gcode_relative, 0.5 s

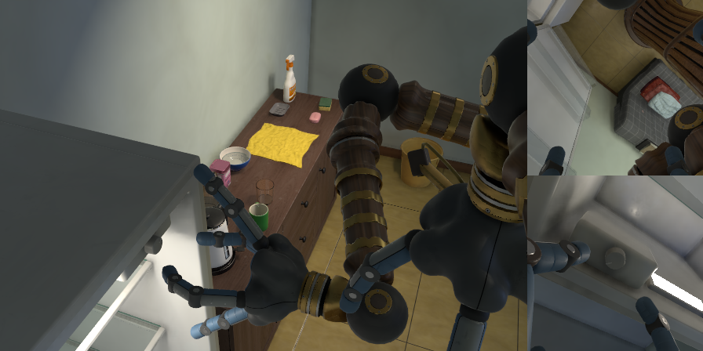R 678 189 1722, 100 5 0, -5 98 22, 78, tips 0 -49 179, 144 0 160, 0 49 179, -143 0 159. L 305 272 1847, 0 0 -100, 0 -100 0, 195, tips 0 110 179, 110 0 179, 0 -110 179, -110 0 179. Camera 346 638 2295, 34 -72 -61, -91 -42 -1

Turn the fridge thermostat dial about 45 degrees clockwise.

T1 G91 G1 X-32.0 Y-1.0 Z0.8 A0.0 B0.0 C0.0 S79.8
T1 M100 (index) 1.0 0.0 -1.5
T1 M100 (ring) -1.4 0.0 -0.2
T2 G91 G1 X0.1 Y0.0 Z0.0
